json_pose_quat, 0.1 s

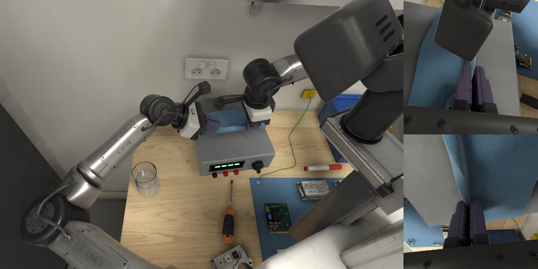R 424 -90 203, -2 -10 -99, 97 -23 0, 5. L 453 24 212, -20 -84 -50, -97 23 0, 4. Base. Camera 67 274 771, 53 -30 -80, -41 -91 7
{"right": {"position": [0.424, -0.090, 0.203], "rotation": [0.031, 0.783, 0.620, -0.040], "gripper": 0.005}, "left": {"position": [0.453, 0.024, 0.212], "rotation": [0.392, 0.535, -0.681, 0.310], "gripper": 0.004}, "base": [0.000, 0.000, 0.000]}

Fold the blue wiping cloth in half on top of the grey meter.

{"right": {"position": [0.413, -0.088, 0.199], "rotation": [0.031, 0.782, 0.621, -0.042], "gripper": 0.000}, "left": {"position": [0.442, 0.027, 0.208], "rotation": [0.391, 0.536, -0.681, 0.309], "gripper": 0.000}}
